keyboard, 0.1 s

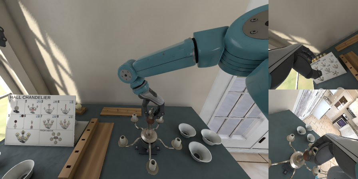R 77 288 309, -7 100 1, 99 7 -13, 17, tips 13 30 124, 21 61 125, 5 63 126. L -406 -3 274, 0 100 0, 18 0 -98, 50, tips 15 -14 125, 21 -79 125, 4 -80 126. Base. Head -11 27. Camera 546, 0 46 89, 100 0 0

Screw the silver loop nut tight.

R> r1 x15
